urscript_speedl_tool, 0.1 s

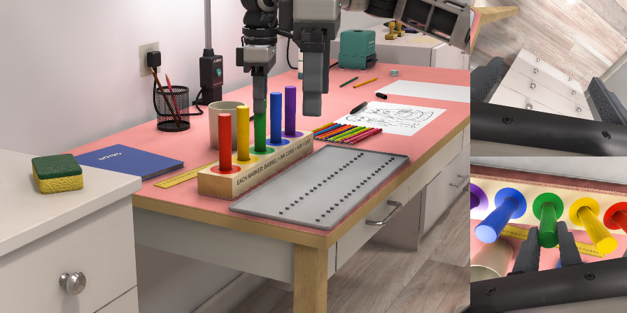R 44 325 1370, -1 100 0, -18 0 -98, 22. L 96 190 853, 0 100 0, -19 0 -98, 110. Base. Camera 1212, 0 30 95, 100 1 0

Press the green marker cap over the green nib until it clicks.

speedl(in_tool([0.001, 0.000, -0.090, 0.00, 0.00, 0.00]), a=5) # right
rq_move(173) # right
speedl(in_tool([0.000, 0.000, 0.000, 0.00, 0.00, 0.00]), a=5) # left
rq_move(0) # left
set_base([0.000, 0.000, 0.00])
